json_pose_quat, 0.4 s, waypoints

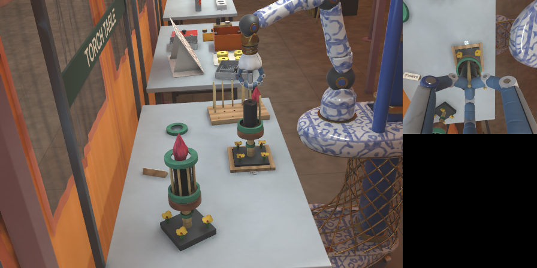R 437 97 309, -2 -6 -100, -80 60 -2, 2, tips 0 -12 132, 9 5 132, -5 2 132. Base. Camera 618 1648 985, 1 -87 -49, -100 2 -6
{"arm": {"position": [0.437, 0.097, 0.309], "rotation": [0.024, 0.445, -0.895, 0.022], "gripper": 0.002, "thumb": [0.000, -0.012, 0.132], "index": [0.009, 0.005, 0.132], "middle": [-0.005, 0.002, 0.132]}, "base": [0.000, 0.000, 0.000]}

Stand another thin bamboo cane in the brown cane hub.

{"arm": {"position": [0.438, 0.096, 0.292], "gripper": 0.000, "thumb": [0.000, -0.008, 0.130], "index": [0.003, 0.000, 0.127], "middle": [0.001, 0.001, 0.128]}}
